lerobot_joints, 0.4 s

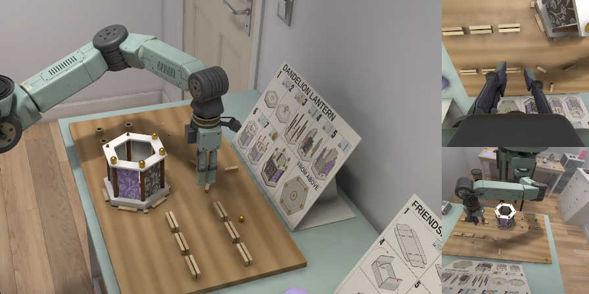R joints -2 110 83 91 69 97 -70, 591 -375 161, -1 1 -100, 35 94 1, 34. Torso joints 608. Base. Camera -122 -1272 1054, 53 62 -58, 78 -62 5
{"j1.pos": -2.3, "j2.pos": 110.1, "j3.pos": 82.8, "j4.pos": 90.6, "j5.pos": 69.3, "j6.pos": 97.1, "j7.pos": -70.3, "grip.pos": 29, "t1.pos": 607.7, "forward.pos": 0.0, "left.pos": 0.0, "turn_left.pos": 0.0}

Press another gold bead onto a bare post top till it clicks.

{"j1.pos": 9.1, "j2.pos": 105.0, "j3.pos": 90.5, "j4.pos": 72.2, "j5.pos": 75.6, "j6.pos": 94.0, "j7.pos": -63.7, "grip.pos": 29, "t1.pos": 607.7, "forward.pos": 0.0, "left.pos": 0.0, "turn_left.pos": 0.0}
